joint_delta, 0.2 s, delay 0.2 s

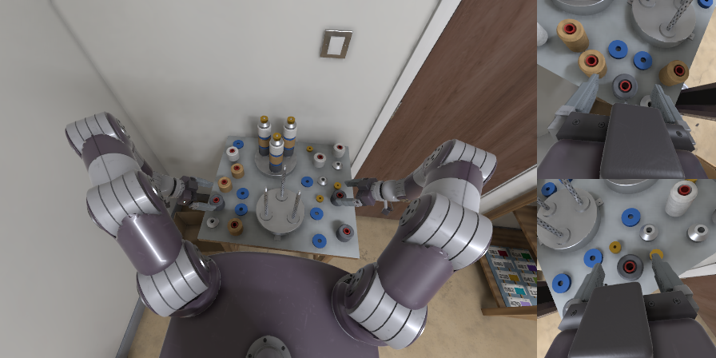R joints 30 47 35 80 -112 -49 24, 466 -240 87, 29 65 -71, 91 -41 -1, 86. L joints 41 52 20 100 -118 -48 10, 388 280 90, 25 -66 -71, -94 -34 -1, 94. Torso joints 795. Base. Camera 12 9 838, 54 6 -84, 12 -99 0

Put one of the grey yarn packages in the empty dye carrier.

R490578502440526510476485 B500500500
